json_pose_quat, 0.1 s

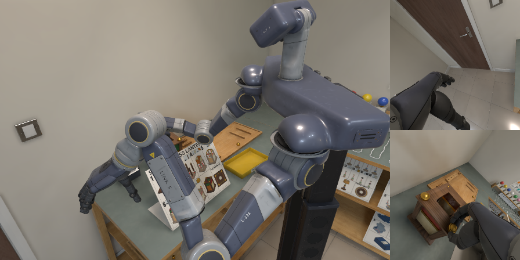R 486 -490 209, 0 0 -100, -65 -76 0, 18, tips 15 30 124, 24 64 125, 6 63 125, -10 42 56, -22 42 51. L 535 210 504, 0 0 -100, -100 0 0, 96, tips 15 12 123, 21 -106 124, 4 -106 125, -13 -107 122, -28 -104 102. Base. Camera 338 689 963, -3 -87 -49, -100 6 -4
{"right": {"position": [0.486, -0.490, 0.209], "rotation": [0.000, -0.939, 0.344, 0.000], "gripper": 0.018, "thumb": [0.015, 0.030, 0.124], "index": [0.024, 0.064, 0.125], "middle": [0.006, 0.063, 0.125], "ring": [-0.010, 0.042, 0.056], "little": [-0.022, 0.042, 0.051]}, "left": {"position": [0.535, 0.210, 0.504], "rotation": [0.001, 0.707, -0.707, -0.001], "gripper": 0.096, "thumb": [0.015, 0.012, 0.123], "index": [0.021, -0.106, 0.124], "middle": [0.004, -0.106, 0.125], "ring": [-0.013, -0.107, 0.122], "little": [-0.028, -0.104, 0.102]}, "base": [0.000, 0.000, 0.000]}

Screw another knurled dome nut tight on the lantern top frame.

{"right": {"position": [0.486, -0.491, 0.210], "rotation": [0.000, -0.939, 0.345, 0.000], "gripper": 0.004, "thumb": [0.017, 0.040, 0.121], "index": [0.023, 0.059, 0.124], "middle": [0.006, 0.060, 0.124], "ring": [-0.010, 0.043, 0.056]}, "left": {"rotation": [0.000, 0.707, -0.707, -0.001]}}
